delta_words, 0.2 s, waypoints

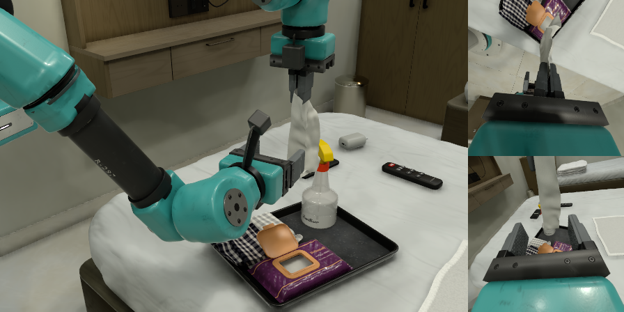R 62 357 727, 51 1 86, 86 0 -51, 71. L 110 278 809, 0 100 1, 87 0 -50, 2. Camera 1170, -1 44 90, 100 2 0

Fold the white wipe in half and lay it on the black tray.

R right 11 up 3 away 22 tipaway 0 L right 0 close 2
